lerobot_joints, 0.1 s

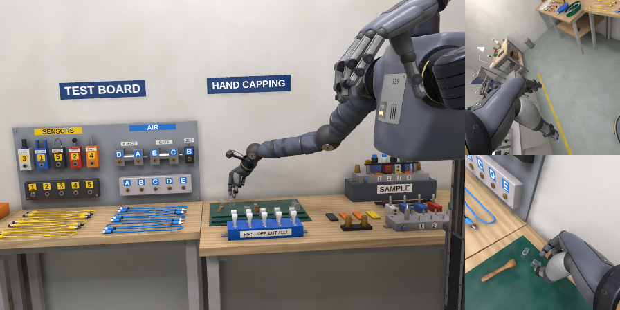R joints 14 51 4 49 31 -43 50, 479 -735 51, 23 8 -97, 35 -94 0, 12, tips 15 28 124, 15 66 126, 6 43 74, -10 40 66, -22 39 59. L joints 68 122 -30 139 112 -74 29, 292 365 485, 0 0 -100, -100 0 0, 96, tips 15 12 123, 21 -106 124, 4 -106 125, -13 -107 122, -28 -104 102. Torso joints 807. Base. Camera 539 986 505, -4 -99 -17, -100 4 -4
{"right_j1.pos": 13.8, "right_j2.pos": 50.7, "right_j3.pos": 3.8, "right_j4.pos": 49.3, "right_j5.pos": 30.8, "right_j6.pos": -42.9, "right_j7.pos": 50.4, "right_grip.pos": 12, "right_thumb_x.pos": 14.7, "right_thumb_y.pos": 27.9, "right_thumb_z.pos": 124.4, "right_index_x.pos": 15.2, "right_index_y.pos": 65.8, "right_index_z.pos": 125.9, "right_middle_x.pos": 5.8, "right_middle_y.pos": 43.3, "right_middle_z.pos": 74.3, "right_ring_x.pos": -10.1, "right_ring_y.pos": 40.4, "right_ring_z.pos": 65.8, "right_little_x.pos": -21.6, "right_little_y.pos": 39.5, "right_little_z.pos": 59.3, "left_j1.pos": 68.0, "left_j2.pos": 121.9, "left_j3.pos": -29.6, "left_j4.pos": 138.9, "left_j5.pos": 112.3, "left_j6.pos": -73.6, "left_j7.pos": 29.2, "left_grip.pos": 100, "left_thumb_x.pos": 15.0, "left_thumb_y.pos": 12.0, "left_thumb_z.pos": 123.1, "left_index_x.pos": 21.1, "left_index_y.pos": -105.7, "left_index_z.pos": 124.2, "left_middle_x.pos": 4.0, "left_middle_y.pos": -106.2, "left_middle_z.pos": 125.3, "left_ring_x.pos": -12.6, "left_ring_y.pos": -106.9, "left_ring_z.pos": 121.5, "left_little_x.pos": -28.2, "left_little_y.pos": -104.4, "left_little_z.pos": 102.2, "t1.pos": 807.0, "forward.pos": 0.0, "left.pos": 0.0, "turn_left.pos": 0.0}

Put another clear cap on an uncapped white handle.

{"right_j1.pos": 14.0, "right_j2.pos": 50.4, "right_j3.pos": 3.6, "right_j4.pos": 48.7, "right_j5.pos": 30.6, "right_j6.pos": -42.4, "right_j7.pos": 50.4, "right_grip.pos": 12, "right_thumb_x.pos": 14.8, "right_thumb_y.pos": 28.0, "right_thumb_z.pos": 124.5, "right_index_x.pos": 14.9, "right_index_y.pos": 65.9, "right_index_z.pos": 125.8, "right_middle_x.pos": 5.7, "right_middle_y.pos": 43.4, "right_middle_z.pos": 74.5, "right_ring_x.pos": -10.1, "right_ring_y.pos": 40.4, "right_ring_z.pos": 66.0, "right_little_x.pos": -21.4, "right_little_y.pos": 39.5, "right_little_z.pos": 58.9, "left_j1.pos": 67.9, "left_j2.pos": 121.8, "left_j3.pos": -29.5, "left_j4.pos": 138.9, "left_j5.pos": 112.3, "left_j6.pos": -73.6, "left_j7.pos": 29.3, "left_grip.pos": 100, "left_thumb_x.pos": 15.0, "left_thumb_y.pos": 12.0, "left_thumb_z.pos": 123.1, "left_index_x.pos": 21.1, "left_index_y.pos": -105.6, "left_index_z.pos": 124.2, "left_middle_x.pos": 4.0, "left_middle_y.pos": -106.2, "left_middle_z.pos": 125.3, "left_ring_x.pos": -12.6, "left_ring_y.pos": -106.9, "left_ring_z.pos": 121.5, "left_little_x.pos": -28.2, "left_little_y.pos": -104.4, "left_little_z.pos": 102.2, "t1.pos": 806.9, "forward.pos": 0.0, "left.pos": 0.0, "turn_left.pos": 0.0}
